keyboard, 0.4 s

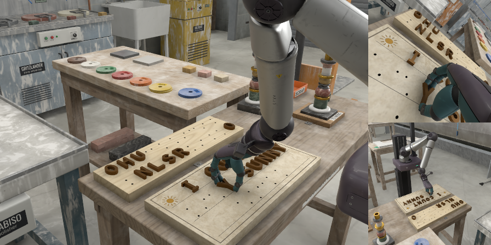R 120 556 805, 0 100 0, -74 0 67, 40, tips 15 17 124, 24 72 125, 6 72 125, -10 43 56, -22 42 50. Base. Camera 601, 0 43 90, 100 -1 0

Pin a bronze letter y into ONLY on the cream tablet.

> r8 s1 z14 thumb -1 -18 2 index 1 15 1 middle 0 14 2 ring 0 0 1
